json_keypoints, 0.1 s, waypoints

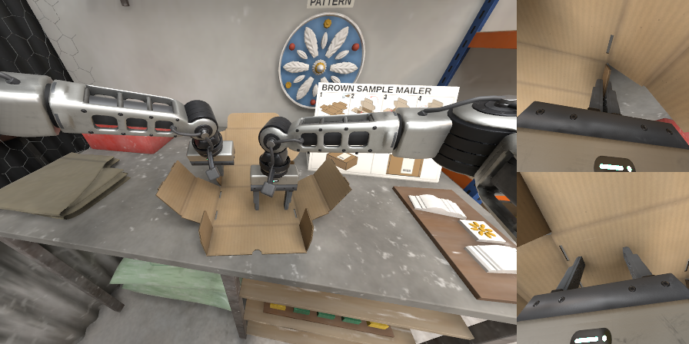R 451 -36 15, 0 0 -100, -2 100 0, 70. L 548 121 56, 39 1 -92, -2 100 0, 3. Base. Head 0 37. Camera 125 1 375, 80 0 -60, 0 -100 0
{"right": {"points": [451.1, -35.9, 134.8, 452.0, -80.7, 14.8, 450.1, 9.3, 14.9]}, "left": {"points": [500.5, 120.1, 166.6, 547.5, 132.8, 56.3, 548.1, 109.7, 56.3]}, "base": [0.0, 0.0, 0.000], "head": [0.001, 0.650]}

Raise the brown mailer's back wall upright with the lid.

{"right": {"points": [452.8, -37.4, 121.0, 452.5, -83.3, 1.3, 452.8, 6.9, 0.7]}, "left": {"points": [474.5, 115.9, 157.4, 523.0, 127.7, 47.6, 523.1, 104.7, 47.6]}, "base": [-0.1, -0.1, 0.000], "head": [-0.003, 0.650]}
